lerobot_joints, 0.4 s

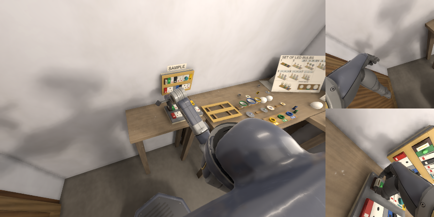R joints 60 37 -50 98 15 -80 10, 530 -398 59, 4 -16 -99, 96 -25 9, 13, tips 15 27 124, 15 64 126, 7 45 63, -10 43 56, -22 41 51. L joints 83 93 -46 114 92 -97 32, 389 322 314, 0 0 -100, -100 0 0, 96, tips 15 12 123, 21 -106 124, 4 -106 125, -13 -107 122, -28 -104 102. Torso joints 521. Base. Head -35 45. Camera 100 -46 586, 59 -40 -70, -57 -82 0
{"right_j1.pos": 59.7, "right_j2.pos": 36.8, "right_j3.pos": -49.7, "right_j4.pos": 97.7, "right_j5.pos": 14.7, "right_j6.pos": -80.0, "right_j7.pos": 9.7, "right_grip.pos": 13, "right_thumb_x.pos": 14.6, "right_thumb_y.pos": 26.6, "right_thumb_z.pos": 124.4, "right_index_x.pos": 15.1, "right_index_y.pos": 63.9, "right_index_z.pos": 125.6, "right_middle_x.pos": 6.9, "right_middle_y.pos": 44.6, "right_middle_z.pos": 63.1, "right_ring_x.pos": -9.9, "right_ring_y.pos": 43.1, "right_ring_z.pos": 55.9, "right_little_x.pos": -21.9, "right_little_y.pos": 41.5, "right_little_z.pos": 51.0, "left_j1.pos": 82.9, "left_j2.pos": 93.5, "left_j3.pos": -46.0, "left_j4.pos": 113.9, "left_j5.pos": 91.7, "left_j6.pos": -97.4, "left_j7.pos": 31.7, "left_grip.pos": 100, "left_thumb_x.pos": 15.1, "left_thumb_y.pos": 12.0, "left_thumb_z.pos": 123.1, "left_index_x.pos": 21.1, "left_index_y.pos": -105.7, "left_index_z.pos": 124.2, "left_middle_x.pos": 4.0, "left_middle_y.pos": -106.2, "left_middle_z.pos": 125.3, "left_ring_x.pos": -12.5, "left_ring_y.pos": -106.9, "left_ring_z.pos": 121.5, "left_little_x.pos": -28.1, "left_little_y.pos": -104.4, "left_little_z.pos": 102.2, "t1.pos": 521.4, "forward.pos": 0.0, "left.pos": 0.0, "turn_left.pos": 0.0, "pan.pos": -34.6, "tilt.pos": 44.6}

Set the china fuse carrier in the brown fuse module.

{"right_j1.pos": 59.6, "right_j2.pos": 38.5, "right_j3.pos": -46.3, "right_j4.pos": 94.6, "right_j5.pos": 22.0, "right_j6.pos": -81.5, "right_j7.pos": 8.7, "right_grip.pos": 0, "right_thumb_x.pos": 16.3, "right_thumb_y.pos": 44.2, "right_thumb_z.pos": 119.5, "right_index_x.pos": 18.0, "right_index_y.pos": 46.2, "right_index_z.pos": 119.6, "right_middle_x.pos": 6.9, "right_middle_y.pos": 44.7, "right_middle_z.pos": 63.1, "right_ring_x.pos": -10.0, "right_ring_y.pos": 43.4, "right_ring_z.pos": 55.7, "right_little_x.pos": -21.3, "right_little_y.pos": 41.7, "right_little_z.pos": 51.7, "left_j1.pos": 82.9, "left_j2.pos": 93.5, "left_j3.pos": -45.9, "left_j4.pos": 113.9, "left_j5.pos": 91.7, "left_j6.pos": -97.4, "left_j7.pos": 31.7, "left_grip.pos": 100, "left_thumb_x.pos": 15.1, "left_thumb_y.pos": 12.0, "left_thumb_z.pos": 123.1, "left_index_x.pos": 21.1, "left_index_y.pos": -105.7, "left_index_z.pos": 124.2, "left_middle_x.pos": 4.0, "left_middle_y.pos": -106.2, "left_middle_z.pos": 125.3, "left_ring_x.pos": -12.5, "left_ring_y.pos": -106.9, "left_ring_z.pos": 121.5, "left_little_x.pos": -28.1, "left_little_y.pos": -104.4, "left_little_z.pos": 102.2, "t1.pos": 521.4, "forward.pos": 0.0, "left.pos": 0.0, "turn_left.pos": 0.0, "pan.pos": -34.6, "tilt.pos": 44.6}
